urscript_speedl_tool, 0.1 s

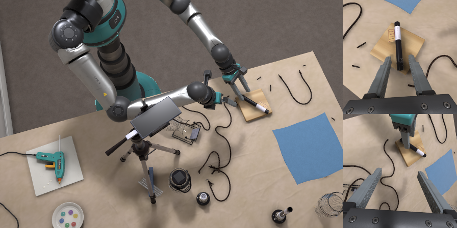R 135 1426 613, 46 87 17, 88 -41 -26, 80. L 234 1520 697, 47 79 -39, -58 -5 -81, 38. Camera 1582, -4 93 37, 100 5 0

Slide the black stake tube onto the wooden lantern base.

speedl(in_tool([0.000, 0.000, 0.000, 0.00, 0.00, 0.00]), a=5) # right
rq_move(0) # right
speedl(in_tool([0.051, 0.004, -0.159, 0.00, 0.02, 0.00]), a=5) # left
rq_move(20) # left
